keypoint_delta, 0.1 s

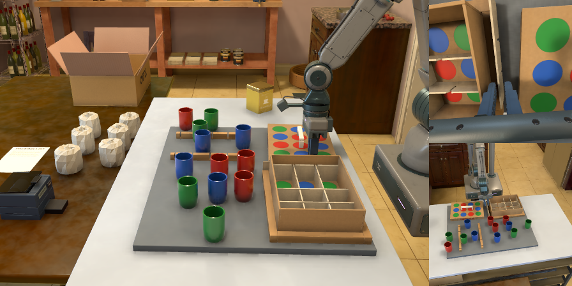R 262 560 1074, 0 99 -12, 4 12 99, 14. Base. Camera 632, 0 43 90, 100 0 0

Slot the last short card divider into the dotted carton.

R500515500500500500500500500 B500500500
